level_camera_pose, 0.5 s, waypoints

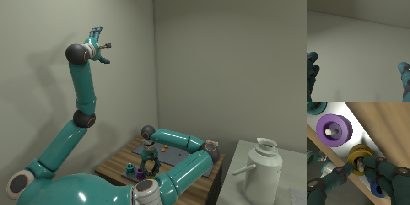R -49 677 828, -1 100 -1, 92 1 39, 15, tips 0 -17 145, 12 16 146, -12 16 147. L -231 26 890, 14 -8 99, 13 99 6, 126, tips 0 75 145, 12 -74 147, -12 -74 147. Base. Camera 756, -2 33 94, 100 5 0
R488669457499600499592501539015t500500500i500500500m500500500 L442506472514492599513599506126t500500500i500500500m500500500 B500500500

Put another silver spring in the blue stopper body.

R488667457500600499592501539019t500498500i500502500m500501500
